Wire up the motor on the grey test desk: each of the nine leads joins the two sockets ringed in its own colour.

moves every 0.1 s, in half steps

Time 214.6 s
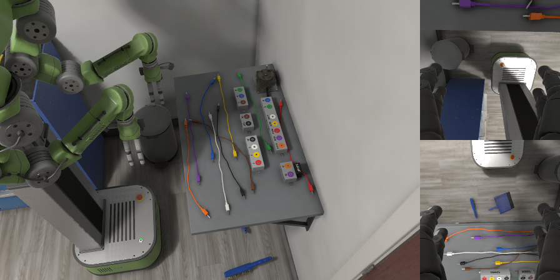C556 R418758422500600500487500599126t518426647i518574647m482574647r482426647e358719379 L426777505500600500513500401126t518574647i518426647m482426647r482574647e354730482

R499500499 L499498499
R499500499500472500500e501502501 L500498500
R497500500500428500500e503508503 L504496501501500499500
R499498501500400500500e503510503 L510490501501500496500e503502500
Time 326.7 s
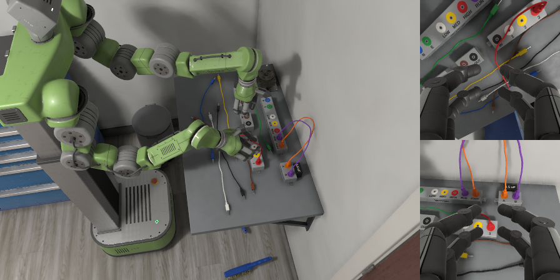C556 R521768424571567519524503403021t518481647i518519647m482519647r482481647e409767410 L518765465500600500450500413025t518520647i518480647m482480647r482520647e445718486

R503462511490518529500
R502470510491514524500
R502478507493512519500
R499486504
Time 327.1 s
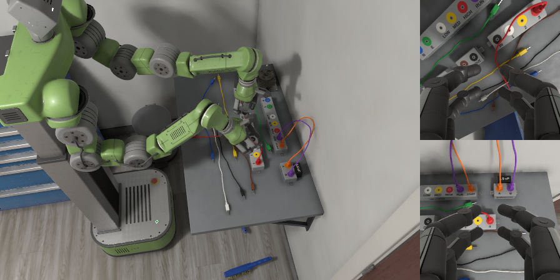C556 R522763425561579508513500401021t518481647i518519647m482519647r482481647e419756413 L518765465500600500450500413025t518520647i518480647m482480647r482520647e445718486

hold
L496498502
hold
hold
hold
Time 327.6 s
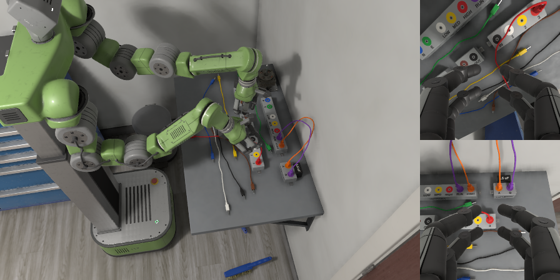C556 R522763425561579508513500401021t518481647i518519647m482519647r482481647e420756413 L518765465500600500450500413025t518520647i518480647m482480647r482520647e445718486

hold
R497498503 L496498504
hold
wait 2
R499494501 L496494502
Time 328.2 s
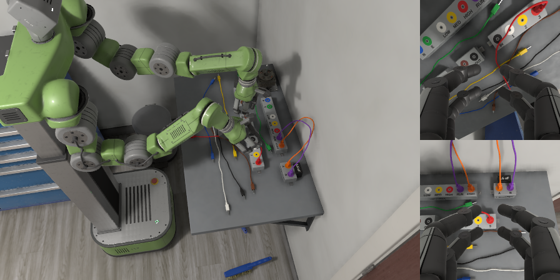C556 R522763425561579509513500401021t518481647i518519647m482519647r482481647e420756414 L518765465500600500450500413025t518520647i518480647m482480647r482520647e445718486

R499482501e501478501 L496482502e503484500
R496464502e500460500 L497464500e503466500
R496452502e501452501 L496452502e503454500
R496448502e504452501 L496448502e503450500
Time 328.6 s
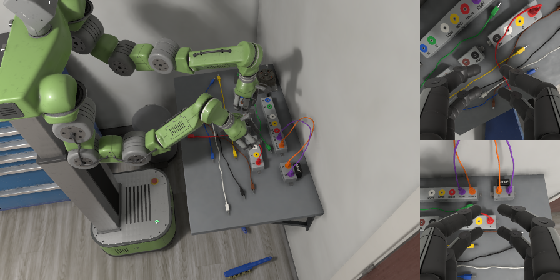C556 R522756425561579509513500401021t518481647i518519647m482519647r482481647e420749413 L518758465500600500450500413025t518520647i518480647m482480647r482520647e445712486

R497450503e504452501 L496450502e503452500
R499460501e501456501 L496460502e503458500
R499476501e501472501 L497476503e501474501
hold
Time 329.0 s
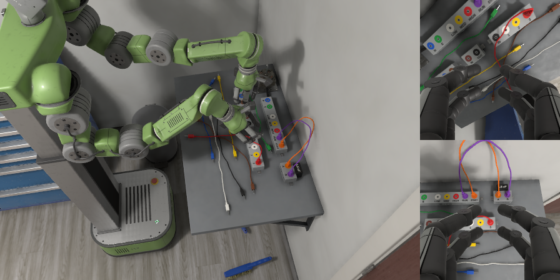C556 R522748425561579508513500401021t518481647i518519647m482519647r482481647e419740414 L518750465500600500450500413025t518520647i518480647m482480647r482520647e445703486

hold
hold
hold
hold
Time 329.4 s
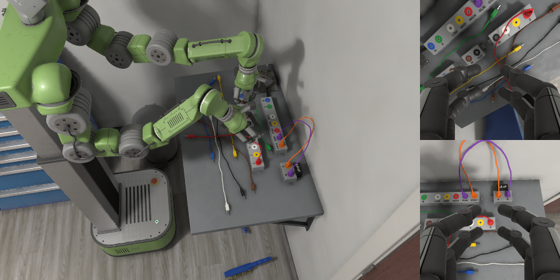C556 R522748425561579509513500401021t518481647i518519647m482519647r482481647e419740414 L518750465500600500450500413025t518520647i518480647m482480647r482520647e445703486

L477512501500496500500
L456528500500492500500
L432544502500488500500
L417554504500484500500
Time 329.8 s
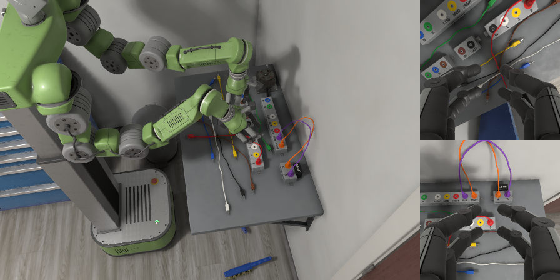C556 R522748425561579509514500401021t518481647i518519647m482519647r482481647e419740413 L508757465500600500456500410025t518520647i518480647m482480647r482520647e437711487

L410562503500480500500
L410564503501480501500
Re503502500 L410564503501480501500e421544517
L411564501500480503500
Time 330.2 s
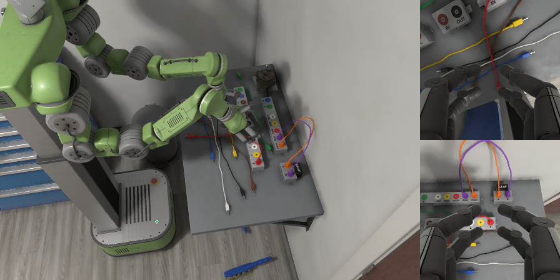C556 R522747425561579509514500401021t518481647i518519647m482519647r482481647e420740414 L488771465501600500470500405025t518520647i518480647m482480647r482520647e419724490

L412566503500480503500
L414570501501480501500
Re503498500 L418572503500482500500e430556519
L426572502499482501500
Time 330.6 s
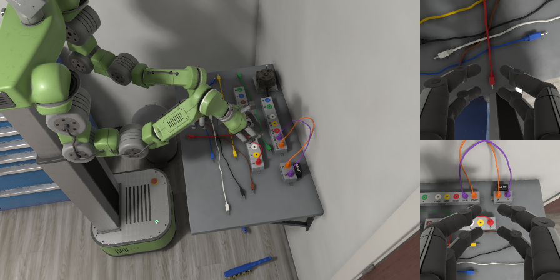C556 R522748425561579509514500401021t518481647i518519647m482519647r482481647e420740414 L471786465501600500484500401025t518520647i518480647m482480647r482520647e402735495

L449564502500488503500
L475550501
L489530500
L496510499500500500500
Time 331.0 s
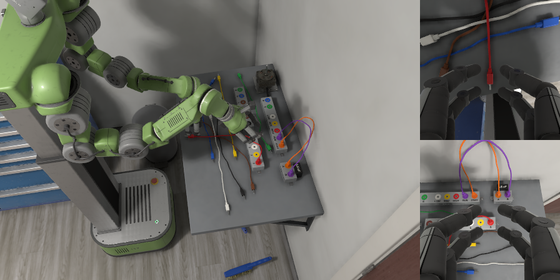C556 R522748425561579508513500401021t518481647i518519647m482519647r482481647e420740414 L466795465500600500488500401025t518520647i518480647m482480647r482520647e395740497

Le499510501
hold
hold
hold
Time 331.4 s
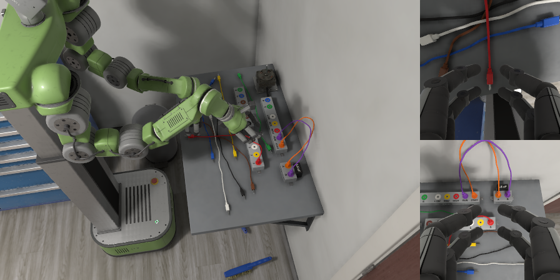C556 R522748425561579508513500401021t518481647i518519647m482519647r482481647e420740414 L465795465500600500488500401025t518520647i518480647m482480647r482520647e395741497

L499498501
hold
L500498500
hold
hold
